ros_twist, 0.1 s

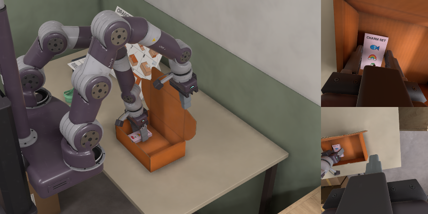R 452 -201 329, 17 1 -98, -1 -100 -1, 0. L 438 71 21, 17 0 -99, 0 -100 0, 55. Base. Camera -429 -1271 1349, 47 65 -60, 81 -58 0

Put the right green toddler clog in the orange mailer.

right_twist: {linear: {x: 0.000, y: 0.000, z: 0.000}, angular: {x: 0.00, y: 0.00, z: 0.00}}
right_gripper: {position: 0.000}
left_twist: {linear: {x: -0.004, y: -0.006, z: 0.148}, angular: {x: 0.00, y: 0.00, z: 0.00}}
left_gripper: {position: 0.063}
cmd_vel: {linear: {x: 0.000, y: 0.000}, angular: {z: 0.00}}
